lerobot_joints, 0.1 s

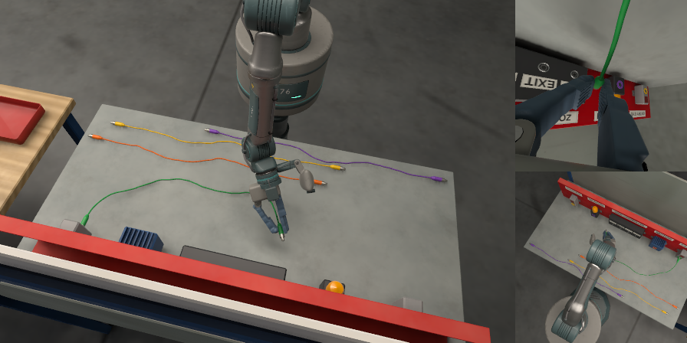R joints 17 58 113 -38 -45 21, 664 -82 970, 76 22 -61, -13 97 19, 13. Torso joints 376. Base. Camera 1013 -211 1917, -50 7 -86, 10 100 2
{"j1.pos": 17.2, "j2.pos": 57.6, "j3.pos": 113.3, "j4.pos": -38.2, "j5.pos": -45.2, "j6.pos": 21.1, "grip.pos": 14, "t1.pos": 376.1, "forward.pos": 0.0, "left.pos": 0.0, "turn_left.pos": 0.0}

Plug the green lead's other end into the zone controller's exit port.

{"j1.pos": 17.1, "j2.pos": 57.1, "j3.pos": 115.8, "j4.pos": -26.8, "j5.pos": -46.4, "j6.pos": 17.7, "grip.pos": 0, "t1.pos": 376.1, "forward.pos": 0.0, "left.pos": 0.0, "turn_left.pos": 0.0}
